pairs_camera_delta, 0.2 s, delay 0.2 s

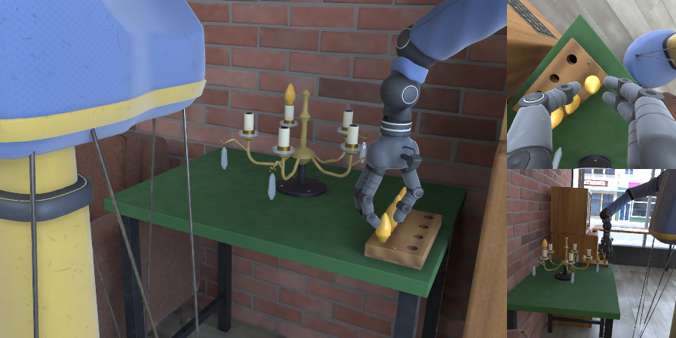R 284 98 1082, -2 95 31, -97 6 -24, 39, tips 0 -30 177, 15 31 178, -15 32 178. Base. Camera 520, 2 -95 -32

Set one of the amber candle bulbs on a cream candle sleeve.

position x=-1 y=+21 z=+7 rotation rx=+0.2 ry=+0.0 rz=+0.0 grip=-15 thumb thumb_x=+0 thumb_y=+10 thumb_z=+0 index index_x=+0 index_y=-8 index_z=+0 middle middle_x=+0 middle_y=-6 middle_z=+1 | base forward=+0 left=+0 turn_left=+0.0
